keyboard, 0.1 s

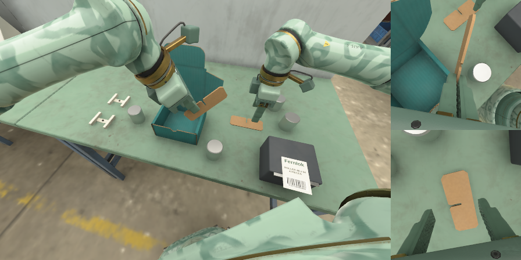R 205 358 338, 1 100 -1, -28 -1 -96, 62. L -5 259 259, 48 86 18, 35 0 -94, 2. Base. Head -20 54. Camera 421, 0 81 59, 100 0 0

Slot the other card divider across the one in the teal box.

R> d1 f7 s2 x4 L> x2
